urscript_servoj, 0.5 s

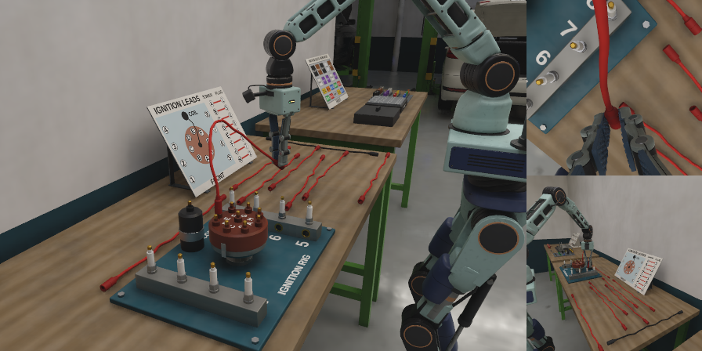R joints -26 38 9 89 -8 54 -23, 491 288 988, -1 -2 -100, 87 -49 0, 14. Torso joints 417. Base. Camera 98 1234 1328, 39 -85 -36, -91 -42 0
servoj([-0.4545, 0.6712, 0.1562, 1.5560, -0.1327, 0.9419, -0.4019])
rq_move(228)
set_torso([0.417])
set_base([0.000, 0.000, 0.0000])

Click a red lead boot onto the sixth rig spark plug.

servoj([-0.2447, 0.4525, 0.3785, 1.7456, 0.0006, 0.8753, -0.9802])
rq_move(255)
